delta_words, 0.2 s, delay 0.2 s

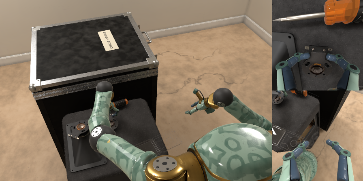R 194 764 678, -49 77 40, 63 0 77, 33, tips 0 -23 97, 0 22 97. L -144 858 718, -1 100 0, 96 1 27, 28, tips 0 20 84, 0 -18 85. Camera 1617, -2 70 72, 100 3 0

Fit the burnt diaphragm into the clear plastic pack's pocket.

R right 0 close 1t500500500i500500500 L right 25 up 22 near 14 cw 15 close 15t500494497i500510496
